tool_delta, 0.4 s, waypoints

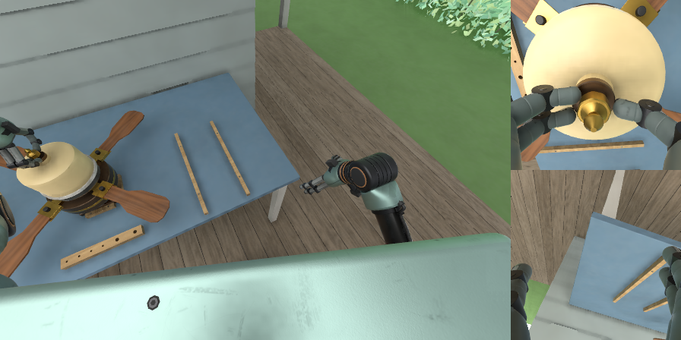R 215 579 322, -15 87 47, -71 23 -67, 126, tips 0 -75 146, 12 74 147, -12 74 147. L -667 512 345, 0 100 0, -32 0 95, 30, tips 0 24 130, 12 -21 129, -12 -26 131. Base. Camera 800, 0 87 50, 100 0 0

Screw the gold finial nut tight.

R500500500500500500500t500500500i500500500m500500500 L500498499500499501485t500495498i500502499m500506498 B500500500
